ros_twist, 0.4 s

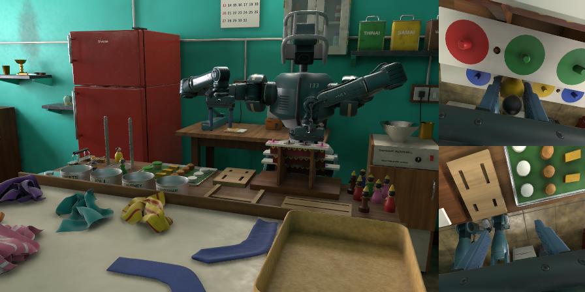R 343 -293 212, 0 0 -100, 0 -100 0, 75. L 368 77 106, 0 0 -100, -1 -100 0, 35. Base. Camera 1826 223 475, -92 -32 -22, -33 94 1

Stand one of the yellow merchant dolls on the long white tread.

right_twist: {linear: {x: 0.000, y: 0.000, z: 0.000}, angular: {x: 0.00, y: 0.00, z: 0.00}}
right_gripper: {position: 0.075}
left_twist: {linear: {x: 0.000, y: 0.000, z: 0.000}, angular: {x: 0.00, y: 0.00, z: 0.00}}
left_gripper: {position: 0.050}
cmd_vel: {linear: {x: 0.000, y: 0.000}, angular: {z: 0.000}}
